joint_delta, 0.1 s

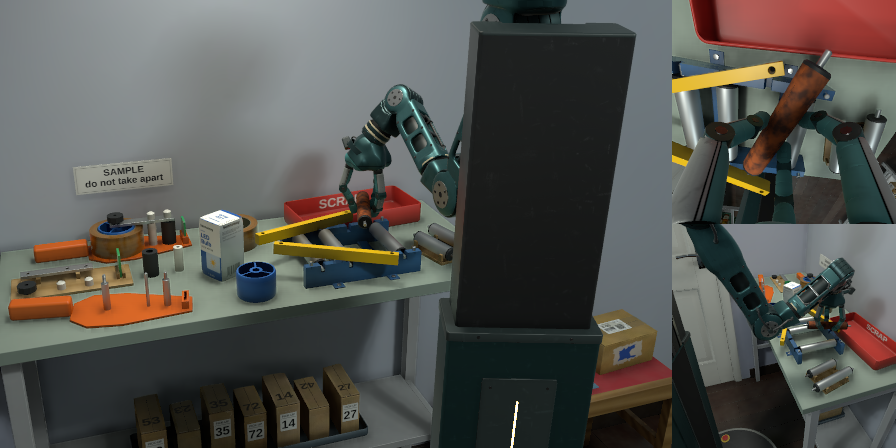R joints -25 16 107 37 -102 128, 413 224 105, 0 0 -100, 2 -100 0, 37, tips 0 -27 156, 23 13 155, -23 13 155. Torso joints 823. Base. Camera -1200 274 743, 92 1 -39, 2 -100 1

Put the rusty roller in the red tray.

R518554423407611633485t500532484i482490492m517490493
